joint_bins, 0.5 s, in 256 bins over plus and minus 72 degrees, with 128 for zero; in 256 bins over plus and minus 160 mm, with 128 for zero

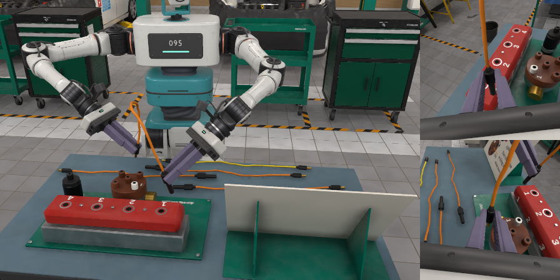R joints 88 58 -101 103 -57 29 -46, 533 -102 191, 32 76 -56, 92 -39 0, 15. L joints 82 21 -85 51 -57 45 -52, 712 20 201, 38 -73 -58, -89 -46 0, 19. Torso joints 386. Base. Camera 1578 148 759, -89 -1 -46, -1 100 -1

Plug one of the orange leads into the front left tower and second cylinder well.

92 122 158 110 161 127 81 0 115 111 133 122 132 92 122 0 127 128 128 128
